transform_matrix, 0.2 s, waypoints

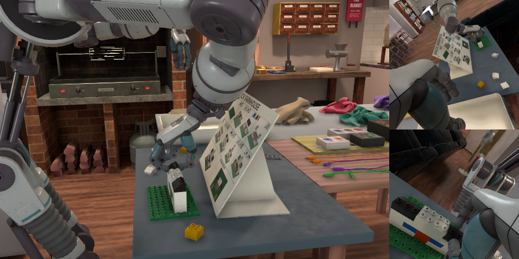R 327 -248 850, -3 1 -100, -97 23 3, 13, tips 25 34 133, 26 80 136, 9 55 79. L 581 296 1107, 0 0 -100, -1 100 0, 46, tips 21 -25 153, 33 -91 155, 9 -91 154. Base. Camera -4 -1130 1224, 40 88 -26, 91 -42 -2
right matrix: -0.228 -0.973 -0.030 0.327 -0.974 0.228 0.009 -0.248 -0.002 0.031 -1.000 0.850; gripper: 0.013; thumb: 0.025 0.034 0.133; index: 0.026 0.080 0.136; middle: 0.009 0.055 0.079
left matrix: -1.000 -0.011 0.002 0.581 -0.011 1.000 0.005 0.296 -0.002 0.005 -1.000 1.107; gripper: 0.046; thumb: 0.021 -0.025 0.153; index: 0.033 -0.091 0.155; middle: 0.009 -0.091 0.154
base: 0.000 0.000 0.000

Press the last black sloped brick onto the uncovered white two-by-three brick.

right matrix: -0.228 -0.973 -0.029 0.327 -0.974 0.228 0.009 -0.248 -0.002 0.030 -1.000 0.837; gripper: 0.000; thumb: 0.025 0.046 0.128; index: 0.029 0.064 0.127; middle: 0.009 0.056 0.079
left matrix: -1.000 -0.011 0.002 0.581 -0.011 1.000 0.005 0.297 -0.002 0.005 -1.000 1.107; thumb: 0.022 -0.025 0.153
